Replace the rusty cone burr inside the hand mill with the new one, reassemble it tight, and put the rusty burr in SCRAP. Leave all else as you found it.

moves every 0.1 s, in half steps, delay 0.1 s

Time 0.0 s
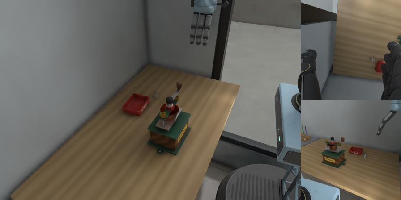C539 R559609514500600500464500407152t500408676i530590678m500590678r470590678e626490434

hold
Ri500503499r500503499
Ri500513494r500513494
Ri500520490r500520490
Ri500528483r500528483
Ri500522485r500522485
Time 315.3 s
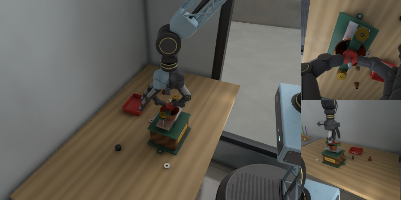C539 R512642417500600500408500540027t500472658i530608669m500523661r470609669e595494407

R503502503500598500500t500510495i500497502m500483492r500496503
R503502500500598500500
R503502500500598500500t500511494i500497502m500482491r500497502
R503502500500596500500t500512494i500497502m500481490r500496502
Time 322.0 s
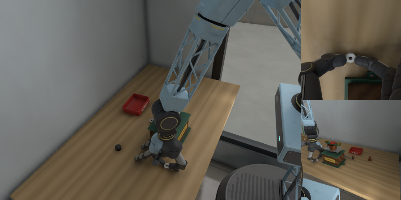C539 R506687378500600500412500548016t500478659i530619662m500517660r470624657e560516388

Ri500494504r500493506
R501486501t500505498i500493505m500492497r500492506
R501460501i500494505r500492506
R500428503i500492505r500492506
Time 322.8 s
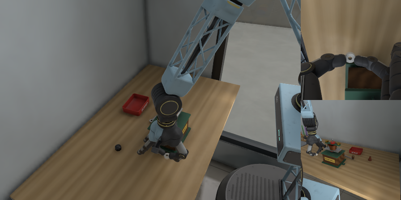C539 R507667380500600500412500548015t500478658i530602674m500517660r470606671e577503392

R505392541
R506400554
R508406566i500505497r500500499
R509416576
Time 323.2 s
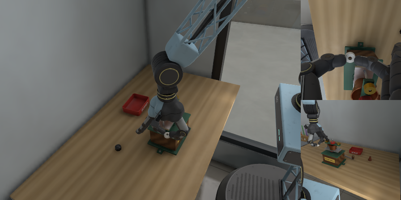C539 R508645389500600500412500548015t500478658i530603673m500517660r470601674e592495398

R511426589r500501499
R512440596r500496502
R512454599
R511476583
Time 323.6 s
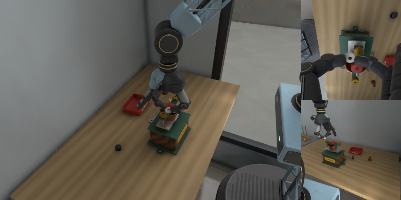C539 R510631407500600500412500548015t500478658i530608671m500517660r470600674e602491403

R508502558
R503518531r500498501
R502514513
hold
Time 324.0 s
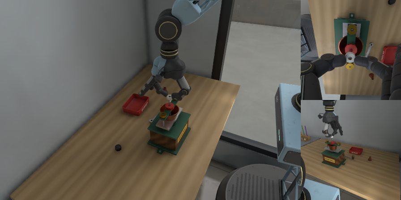C539 R512631417500600499412500548015t500478658i530608670m500517660r470597676e602491405

hold
hold
hold
R500502500
R500504500
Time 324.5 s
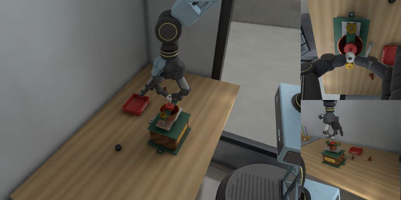C539 R512631417500600500412500548015t500478658i530608670m500517660r470596676e602491405

R500508500
R500510500
R500512500
R500512500
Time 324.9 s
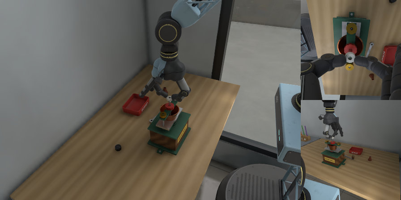C539 R512633417500600500412500548015t500478658i530608670m500517660r470596676e601491405

R501512501
R501512501
R500512500
R500512500
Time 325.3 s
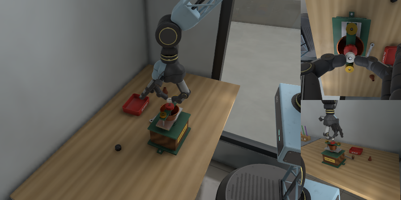C539 R512636418500600500412500548015t500478658i530608670m500517660r470596676e599492405

R500512500
R500512500
R500512500
R500512500
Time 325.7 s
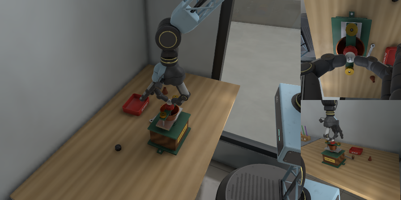C539 R512638418500600500412500548015t500479658i530608670m500516660r470596676e597493405

R500512500
R500512500
hold
hold
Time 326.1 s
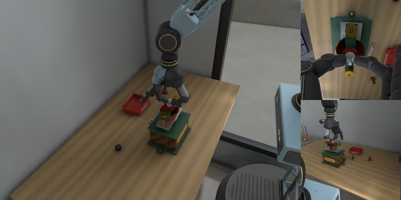C539 R512640418500600500412500548015t500479658i530608670m500516660r470596676e596493406

hold
R501502501500498500500t500503499m500495498
Rt500501500m500499500
Rt500499500m500501500
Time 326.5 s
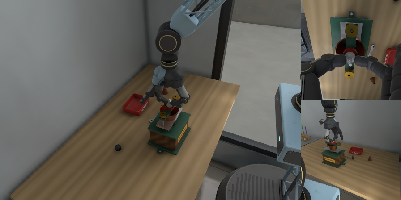C539 R512641418500600500412500548015t500479658i530608670m500516660r470596676e596493406

hold
Rt500498500m500502500
R500496500t500498500m500502500
R500476500t500495500m500505500
R500454500500502500500t500492500i500508494m500509500r500514492
R500444506500508500500t500494500i500507495r500517490
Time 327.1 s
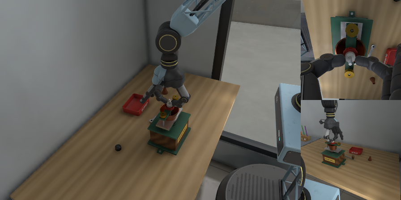C539 R512638418500600500412500548022t500475658i530608670m500520660r470596676e599492405

R499452513500516500500t500497500i500513490r500516490
R496476524500526500500i500510492r500516489
R496496530500534500500i500509493r500513490
R495508534500538500500i500506495
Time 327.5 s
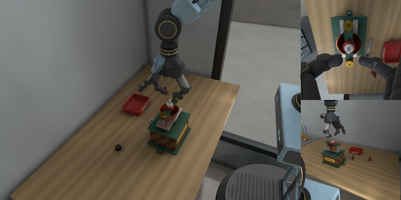C539 R511630422500600500421500562033t500471658i530621661m500527660r470621660e602491405

R496512535500540500500r500503497
R496512535500540500500r500504496
R496512535500540500500
R495512534500538500500i500501499
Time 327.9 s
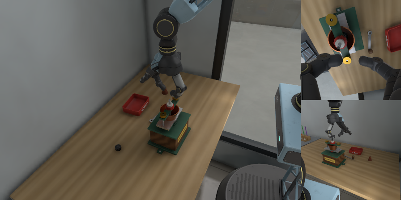C539 R511632428500600500439500579033t500471658i530624658m500527660r470621660e599492406

R496514535500540500500r500503497
R496514535500540500500
R496514535500540500500
R498514534501538499500r500503497
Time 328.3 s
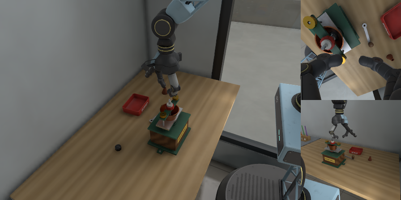C539 R510635435500600499463501593033t500471658i530625657m500527660r470620661e595494408

R496516535503538500500
R496518535501540501500r500503497
R496520535501540501500r500503497
R496520535500540500500r500503497
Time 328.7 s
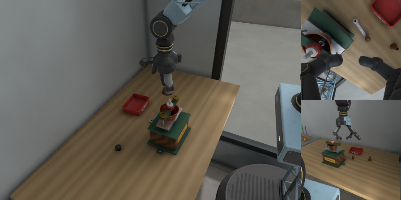C539 R509639443500600500494500600033t500471658i530625657m500527660r470618663e591496408

R496524533500538500500r500507494
R498528534500538500500
R498532534500540500500r500508493
R496536535501540501500r500503497
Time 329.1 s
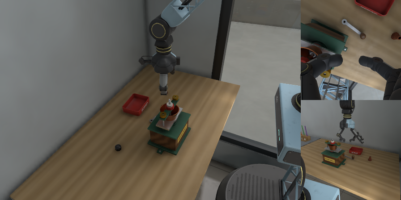C539 R508645450501600500521500598033t500471658i530625657m500527660r470624658e585499410

R495542534501540501500
R496552535500538500500
R495564534500538500500
R496584533500534500500
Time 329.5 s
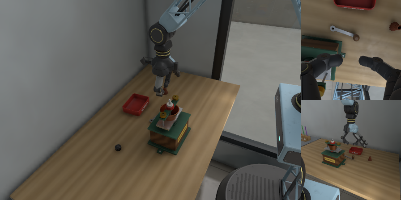C539 R507653456500600499544500590033t500471658i530625657m500527660r470624657e576504412

R499594527501530501500
R500586517501520501500
R501566507
R500534500
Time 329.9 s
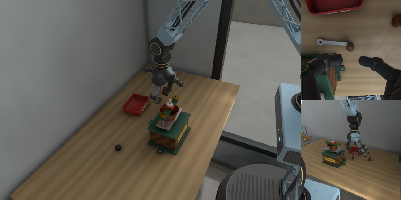C539 R507670460500600500560500580033t500471658i530625657m500527660r470625657e564513416

R500512500
hold
hold
R501514499499502501500
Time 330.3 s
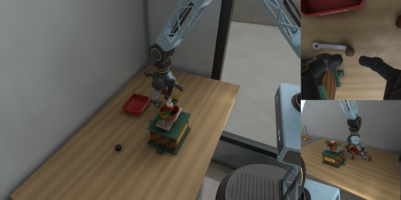C539 R507673460500600500560500580033t500471658i530625657m500527660r470625657e564513416

R503530497497502503500
R503542497
R501542499499500501500
R500538500
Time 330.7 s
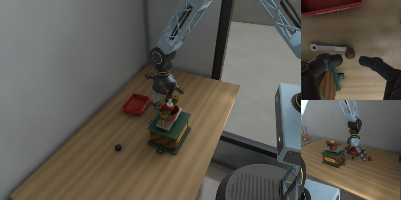C539 R507679460499600499560502580033t500471658i530625657m500527660r470625657e560517419

R500532500
R500518500
hold
hold
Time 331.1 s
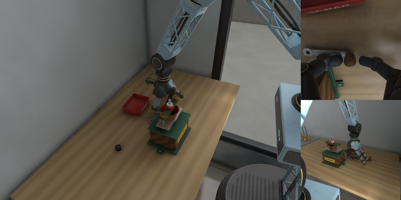C539 R507685460499600498560502580033t500471658i530625657m500527660r470625657e558519421

hold
R499498501t500504500m500496500
R497498503t500505500m500495500
Rm500495500
Rt500504500m500495500
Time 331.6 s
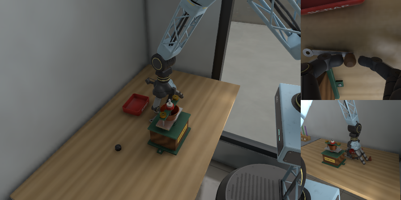C539 R507684460499600499560502580026t500474658i530625657m500523660r470625657e558519421

Rm500495500
Rt500498500m500499500
Rt500500498i500498502m500497498r500498502
Rt500502498i500494505m500495497r500493506
Rt500503498i500493506
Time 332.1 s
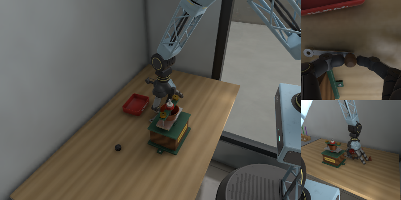C539 R507684460499600499560502580022t500475658i530624658m500520660r470624658e558519421

R500500500t500504499i500493506m500494498r500492506
Ri500492506r500492506
Ri500492506r500492506
Rt500504499i500492506m500494498r500492505
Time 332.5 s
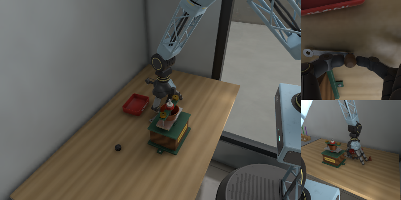C539 R507685460499600499560502580021t500476658i530615665m500519660r470614665e558519421

Ri500492505r500492505
Rr500492505
R500486500i500497502r500492505
R500460500i500496502r500492504
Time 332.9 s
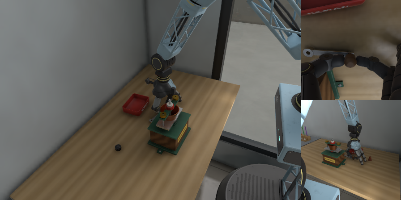C539 R507685460499600498560502580020t500476658i530605671m500519660r470604672e558519421

R503428497500498500500
R506402491500496500500
R513388484500494500500t500504498i500497502r500496502
R517386477500492500500i500496502
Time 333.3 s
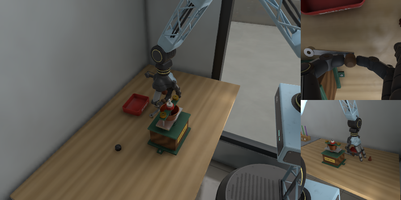C539 R507669459498600499559502581020t500476658i530602673m500519660r470598675e569509415

R524388470501490499500
R528392463501486499500i500499500r500499500
R532394456503484497500i500499500
R536398452503482497500
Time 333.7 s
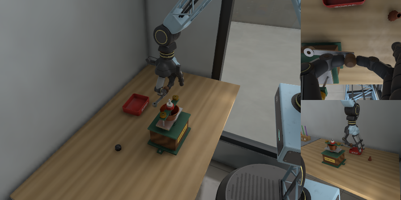C539 R512647453498600500552501585020t500476658i530598675m500519660r470594677e587497407

R536402449501482496500i500497501
R538402450500482497500
R533428457500484497500
R524470467501488499500
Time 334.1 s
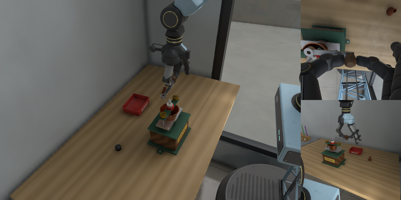C539 R521626442499600501540499592020t500476658i530595676m500519660r470594676e607489403

R511504480
R504510490
R503504497499498499500
R501500501
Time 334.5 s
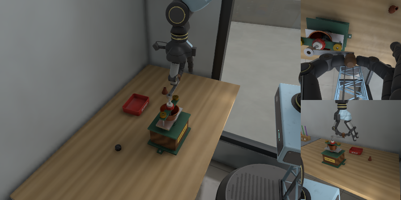C539 R522627439500600502538498593020t500476658i530595676m500519660r470594676e609489402

hold
hold
R500504500
R499510499
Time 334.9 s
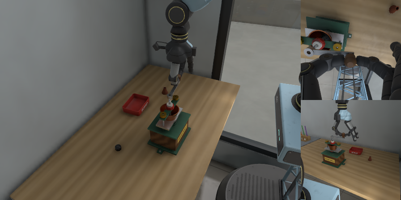C539 R522627440500600502537499593020t500476658i530595676m500519660r470594676e608489402

R499516499
R500516500
R500516500
R500514500
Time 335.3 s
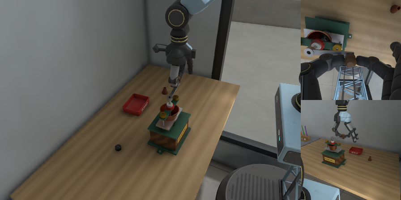C539 R522630439500600502537499593020t500476658i530595676m500519660r470594676e606490403

R500510500
R500504500499500501500
hold
R500498500
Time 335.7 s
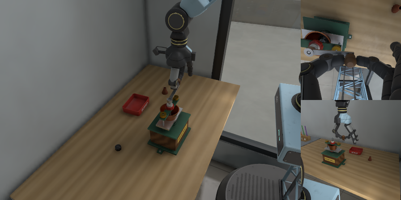C539 R522632439500600501537499593020t500476658i530595676m500519660r470594676e605490403

hold
R500502500
R500508500
R500514500
R501516501
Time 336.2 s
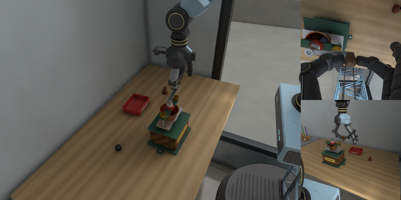C539 R522632439499600501537499593020t500476658i530595676m500519660r470594676e604490403

R501512501
hold
hold
hold
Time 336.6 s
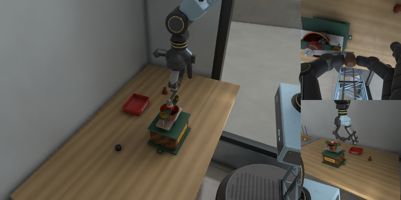C539 R522635440499600501537499593021t500476658i530595676m500520660r470594676e603491403

R500500500t500502499m500497499
Rt500501500m500499500
Rt500499500m500501500
hold
Rt500498500m500501500
R500496500
R500476500t500494499i500502499m500505499r500502499
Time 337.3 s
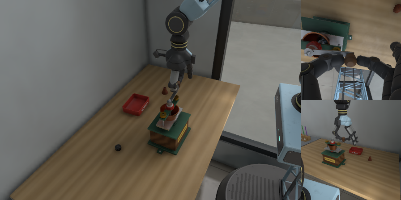C539 R522635439499600501537499593024t500474658i530595676m500521661r470594676e603491403

R499456499t500495500i500515492m500507499r500515492
R484454490500490500500t500498500i500517491r500520489
R467468482500478500500i500516490m500503500r500520488
R450500474500466497500i500515489m500500501r500516489
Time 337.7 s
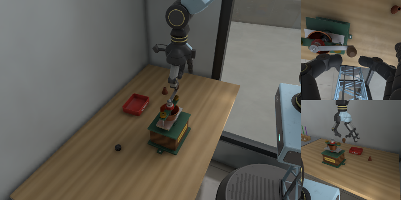C539 R519627438499600501531499595034t500470658i530611668m500528660r470613666e606489402

R446524470500462497500i500512490m500499500r500511492
R444540468500462500500i500509493m500499500r500507494
R443540470499462501500i500505496
R446538470499462501500r500503497
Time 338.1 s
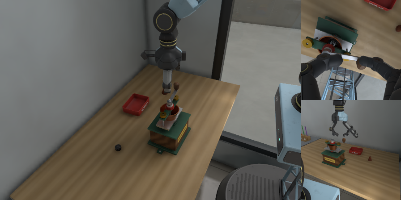C539 R509632432500600501508499600033t500471658i530623658m500527660r470622659e595493402

R442538471500462500500
R443540470500460500500
R444540468500460500500
R446540470499462501500
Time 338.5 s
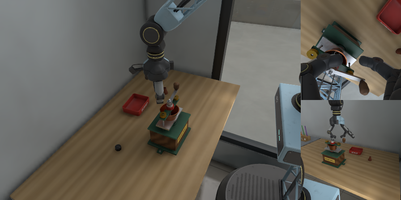C539 R496641426501600501477499597033t500471658i530625657m500527660r470622659e583499402

R444538468499462501500
R443538470499462501500
R443538470499462501500
R445540471500462503500
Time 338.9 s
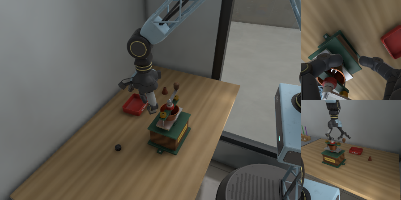C539 R486648420501600500455500589033t500471658i530625657m500527660r470622659e572506403

R445540471501462501500
R444538468500462500500
R444538468499462501500
R445538471499462501500
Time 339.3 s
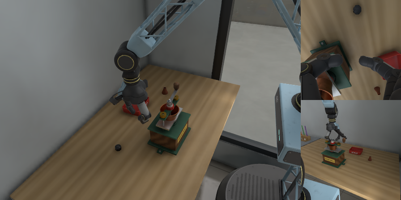C539 R475655414501600501432500574033t500471658i530625657m500527660r470622659e562514403

R446538470499462501500
R443540470499462501500
R443540470499460501500
R445544471500462503500
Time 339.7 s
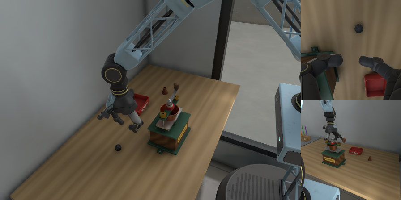C539 R464663408501600500415501553033t500471658i530625657m500527660r470622659e552523404

R450550471501464501500
R464554479500476500500
R480550489499486501500
R493532499
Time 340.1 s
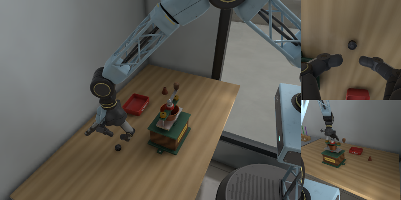C539 R455674403501600500406501533033t500471658i530625657m500527660r470622659e544533404

hold
hold
R501500499500500500500
hold
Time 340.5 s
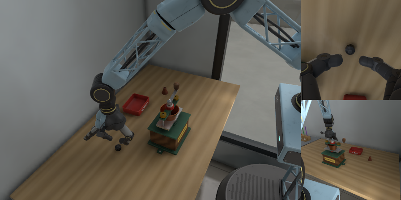C539 R454676403500600500405500532033t500471658i530625657m500527660r470622659e543533405

R500508500t500503500m500497500r500502498
R501520501t500502499i500498501m500497499
R501532501t500501500i500500499m500499500
R500534500i500501499m500499500r500503497
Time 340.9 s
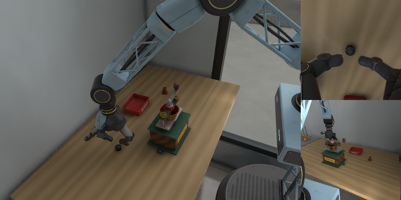C539 R454679403500600500405500532029t500472658i530623658m500525660r470621660e542535405

R500530500t500501499i500499501m500497499r500502498
R500528500t500499500i500501500m500500501r500504497
R501520501t500502499i500499502m500497499r500503497
R500510500t500501501i500501499m500500501r500504496
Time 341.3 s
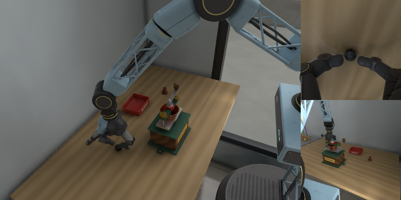C539 R454686403500600500405500532028t500473657i530624657m500524660r470623659e539538405

Rt500501500r500502498
Ri500501499
Rm500501500
Rt500501500m500498500
Rt500505500m500495500
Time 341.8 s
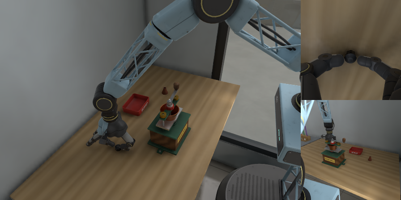C539 R454686403500600500405500532027t500474658i530625657m500524660r470625657e539538405

hold
Rm500495500
Rt500499500m500498500
Rt500500499i500499501m500497498r500499501
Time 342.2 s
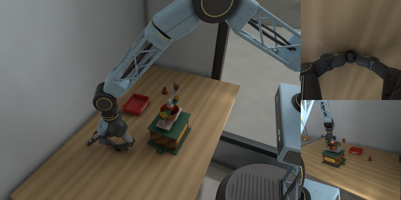C539 R454686403500600500405500532019t500477658i530625657m500520661r470625657e539538405

Rt500502498i500493506m500494496r500493506
Rm500495497
R500496500t500504498i500492506m500495498r500492506
R501476501i500492506r500492506
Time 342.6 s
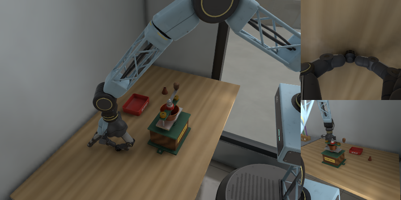C539 R454686403500600500405500532019t500476658i530618663m500518659r470618663e539538405

R503450500i500492506r500492506
R509422503500496500500i500492505r500492505
R516406504500492500500i500492505r500492505
R526398508500488500500i500492505r500492505
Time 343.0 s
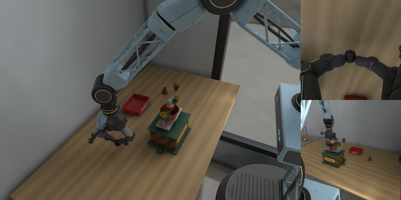C539 R456672403500600500404500530018t500477658i530608669m500518660r470608669e546530405

R538398509500484500500i500492505r500492505
R551406514501478499500i500492505r500492505
R564414518501472499500
R574424519500468497500
